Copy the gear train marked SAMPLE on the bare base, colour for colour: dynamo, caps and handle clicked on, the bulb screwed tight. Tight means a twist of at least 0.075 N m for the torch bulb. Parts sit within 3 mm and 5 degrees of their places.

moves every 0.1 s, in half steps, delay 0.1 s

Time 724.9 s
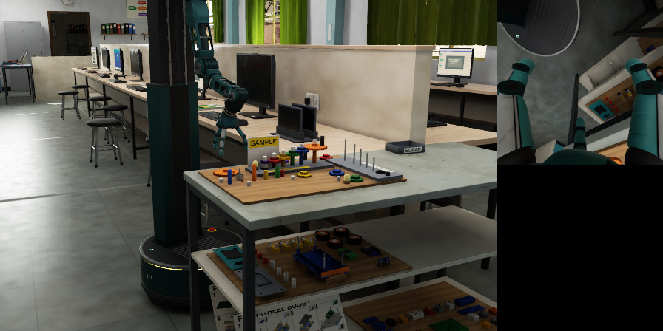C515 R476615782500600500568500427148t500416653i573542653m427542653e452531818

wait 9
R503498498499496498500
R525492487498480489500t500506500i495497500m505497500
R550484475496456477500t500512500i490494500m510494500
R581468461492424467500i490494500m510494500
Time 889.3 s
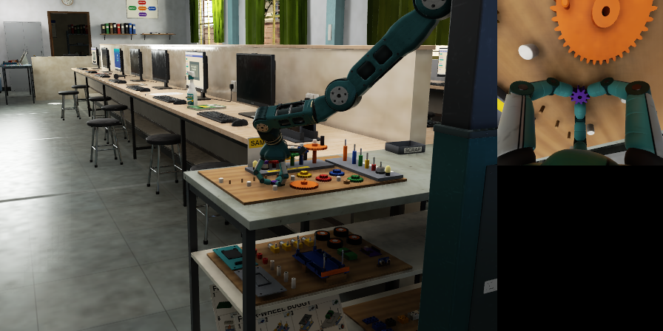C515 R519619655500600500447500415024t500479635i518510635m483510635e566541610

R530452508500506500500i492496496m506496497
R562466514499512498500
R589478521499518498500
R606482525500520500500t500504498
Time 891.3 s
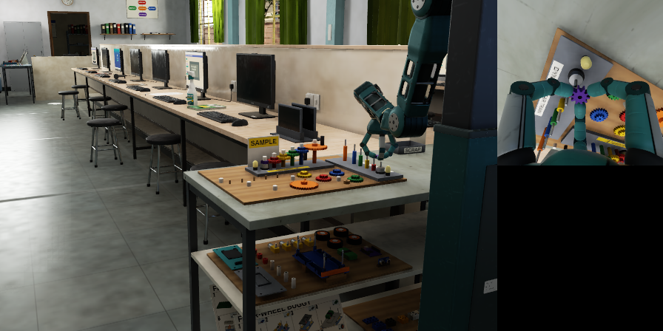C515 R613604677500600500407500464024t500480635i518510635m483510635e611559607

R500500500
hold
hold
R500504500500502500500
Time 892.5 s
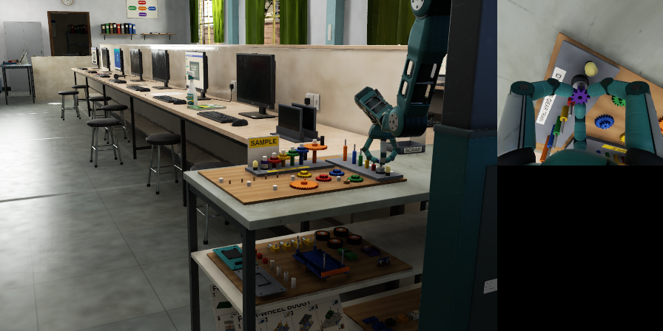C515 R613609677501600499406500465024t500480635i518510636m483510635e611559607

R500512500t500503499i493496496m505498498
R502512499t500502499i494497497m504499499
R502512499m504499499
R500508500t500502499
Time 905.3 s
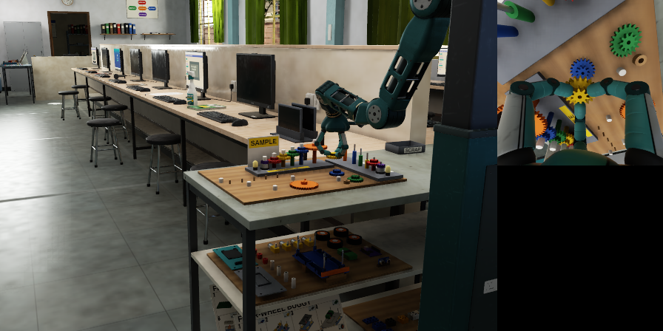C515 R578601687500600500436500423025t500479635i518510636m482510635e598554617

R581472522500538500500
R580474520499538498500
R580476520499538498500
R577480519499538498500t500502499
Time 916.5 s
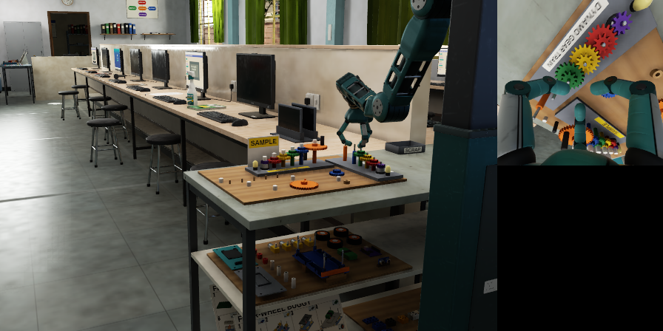C515 R594597697500600501432501426036t500474636i523513636m477513636e603553622

R439526457498418501500
R441536456498418501500
R441544456498418501500
R451552464500434500500
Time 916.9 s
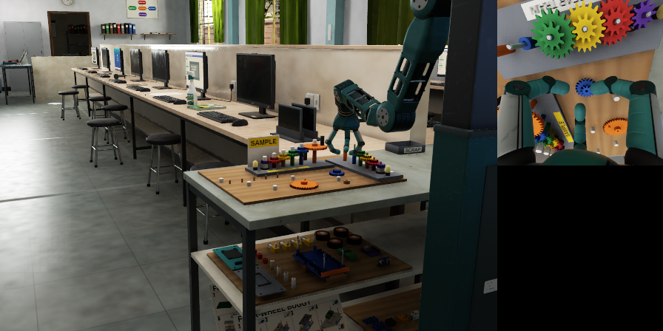C515 R581604688500600500485500401036t500473637i523513636m477513636e604557611

R468554477501458502500
R484542489501478502500
R497520495
hold
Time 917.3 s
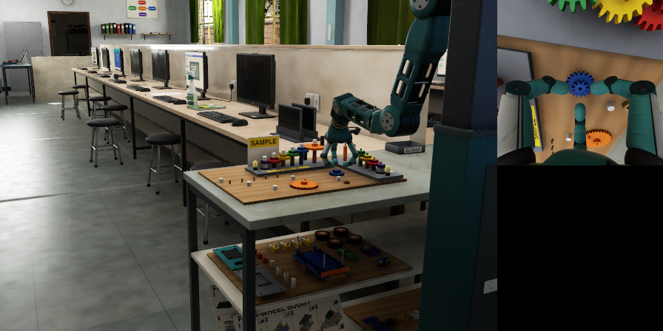C515 R576612685500600500506500400036t500473637i523513636m477513636e605559608

hold
R500502500498500501500
R498516501
R498530501t500504500i498499500m502499500
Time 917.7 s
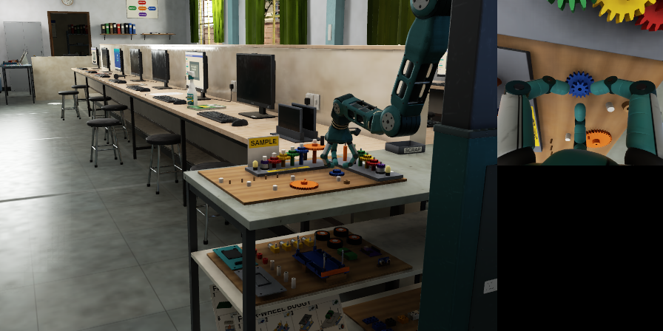C515 R576613685500600500506500400036t500473637i523513636m477513636e605559608

R500530500t500506500i496498500m504498500
R500520500
Rt500504500i496498500m504498500
R500502500t500503500i496498500m504498500
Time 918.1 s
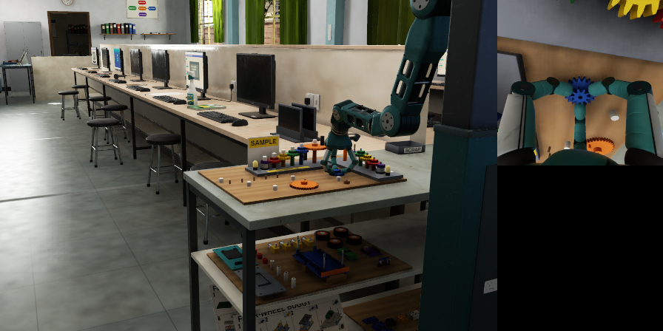C515 R576618685500600500506500400027t500479636i519511636m480511636e605559608

Rt500499499i498499499m502499499
Rt500501498i495497497m504498497
Rt500503497i493496495m506496495
R500498500
R501476502500504500500i495497497
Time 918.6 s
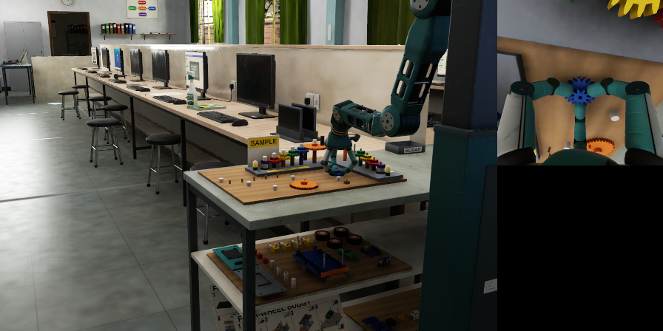C515 R576618685500600500506500400025t500480635i518510635m482511635e606559608

R505450509500512500500m505497497
R521432527500536500500
R537428546500564500500
R544432558500580500500
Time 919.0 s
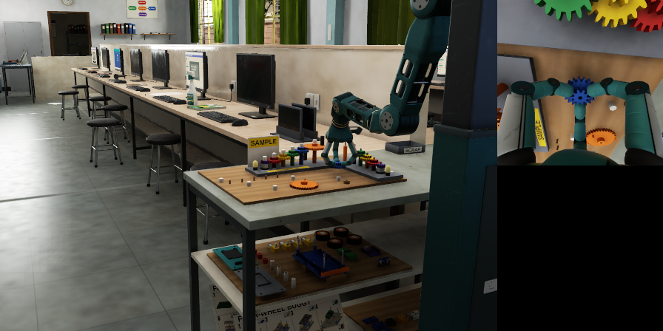C515 R579608688499600500489500401025t500480635i518510635m482511635e604557613

R545438559499586498500
R546446561499586498500
R546452561499586498500
R547462558499584498500
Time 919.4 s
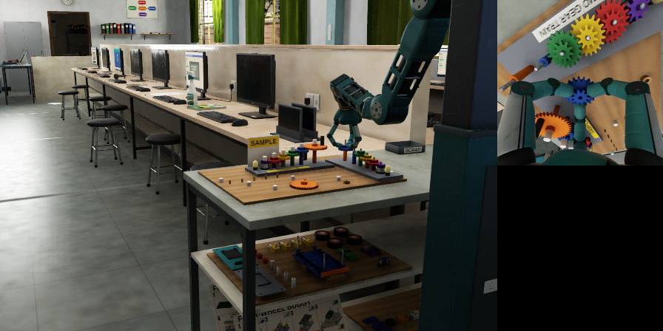C515 R589595701499600500434500425025t500480635i518510635m482511635e600548629

R545472555499580498500
R534494541499560498500
R520512525502536499500
R508516509502516499500
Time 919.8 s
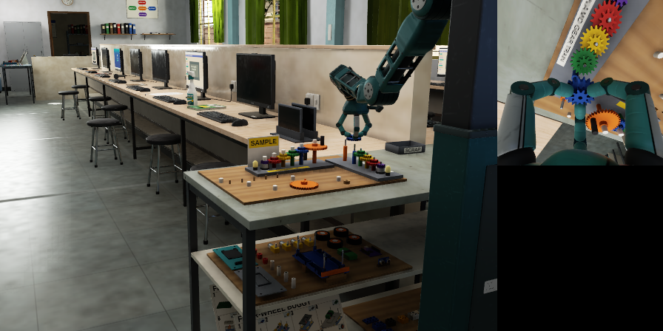C515 R597592710500600499406499465025t500480635i518510635m482511635e599538642

hold
R500500500
hold
R500502500
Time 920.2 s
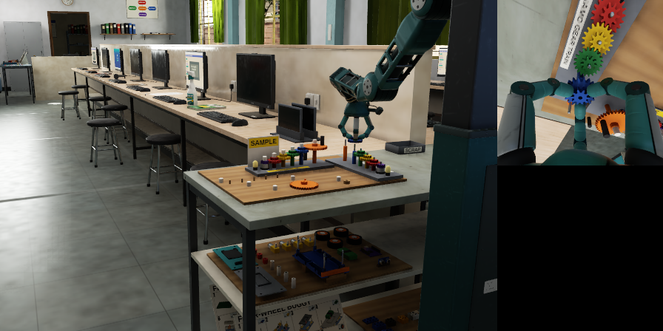C515 R597593711500600500405500470025t500480635i518510635m482511635e599538642

R500506500498502501500
R500510500499504503500
R500510500t500502499i495496497m505496497
R502512499
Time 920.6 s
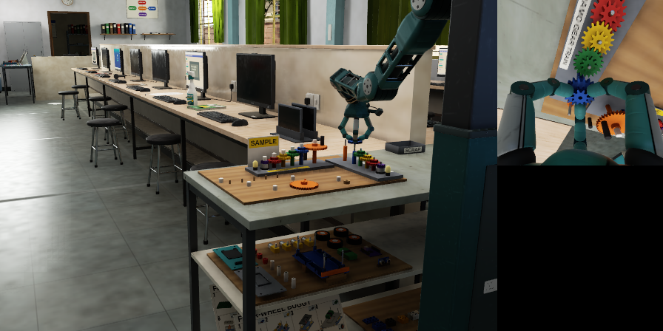C515 R597595711499600500404499471025t500480635i518510635m482511635e600537643

R500512500
R500512500i495496497m505496497
R500512500m505496497
R500512500i495496497m505496496
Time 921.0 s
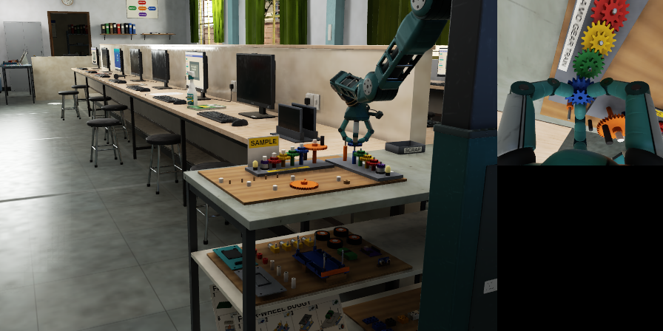C515 R597597711499600500404499471024t500480635i518510635m482511635e600537643

R500512500i495496497m505496496
R500512500i495496497m505495496
R500512500i495496498m505495497
R500512500i495496498m505495497
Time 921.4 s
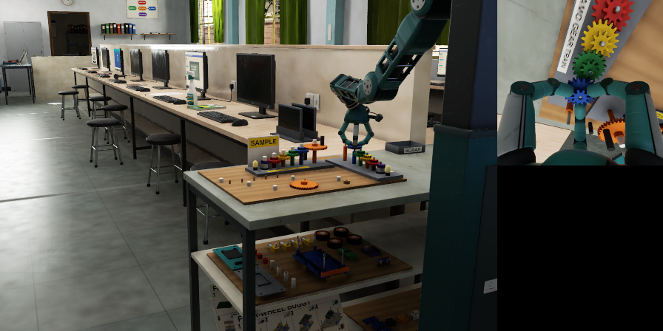C515 R597600711499600500404499471024t500480635i518510635m482511635e599537643

R500512500i495496497m505495496
R500510500i495496497m505495496
R500510500i495496496m505495496
Ri495496497m505495496
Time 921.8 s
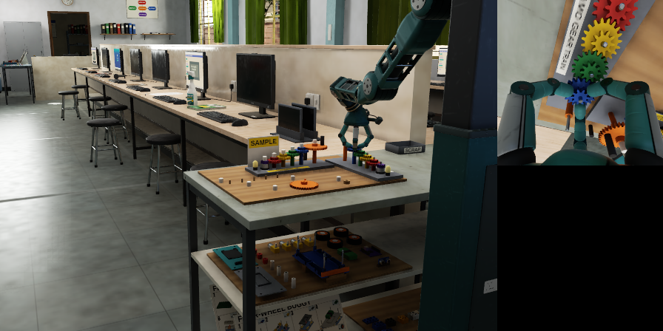C515 R597602711499600500404499471024t500480635i518510635m482510635e599537643

Ri495496497m505495496
Ri496496497m505495496
Ri496496497m505495496
Ri497497498m503497497
Rt500501500i499499500m501499500
R500500500t500499500i501500500m499500500
Rt500498500m499501500
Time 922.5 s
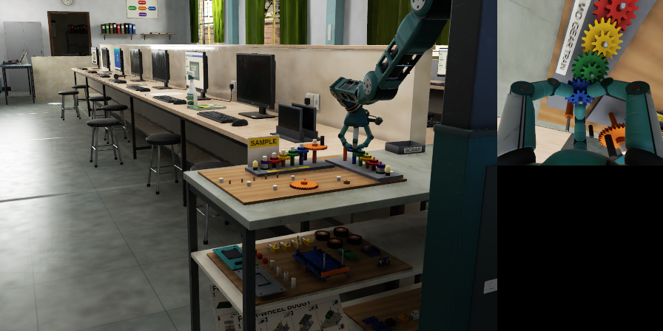C515 R597602711499600500404499471026t500479635i519511635m481511635e599537643

Rt500497500i502501500m498501500
Rt500497500i502501500m498501500
R500496500t500497500i503501500m497501500
R499476498t500497500
R493460492500498500500t500500502i501500501m499500501
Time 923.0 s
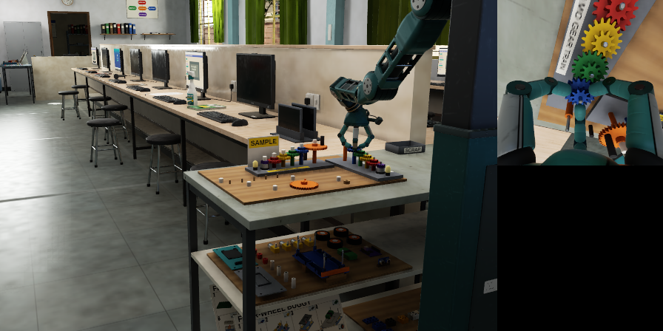C515 R597600711499600500404499471033t500475635i521512635m478512635e599537643

R473470467500494500500t500503501i497498500m503498500
R451492441500488500500t500502501i499499501m501499501
R435508422499486498500t500502500i499499500m501499500
R427514418499484498500t500499501i500500501m500500501
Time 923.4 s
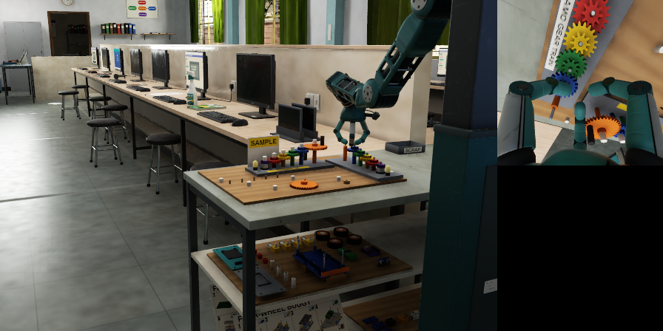C515 R589597701499600501406499465029t500477636i520511636m480512636e597544633

R426516416500484500500
R428518415498484501500t500499500
R429518417498484501500
R429518417498484501500
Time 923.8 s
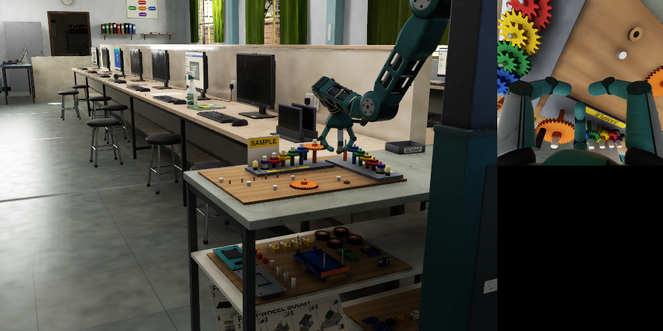C515 R573601684499600500411500454030t500477636i520511637m480512637e593551620

R428518415500484500500
R428520415499484498500
R427522418498484501500
R427522418498484501500
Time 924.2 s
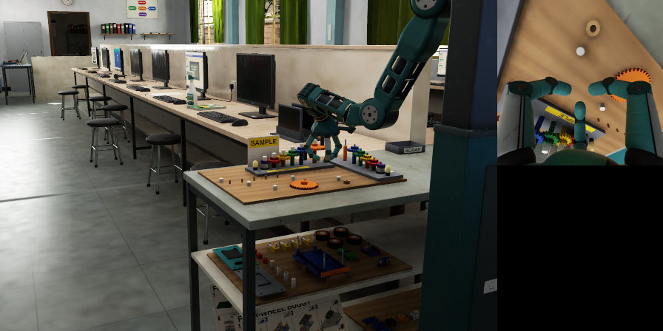C515 R558605666500600501417500444030t500477636i520511637m480512637e590554610

R429524417498484501500
R433524423500486500500
R448528440498490501500
R467526461498492501500
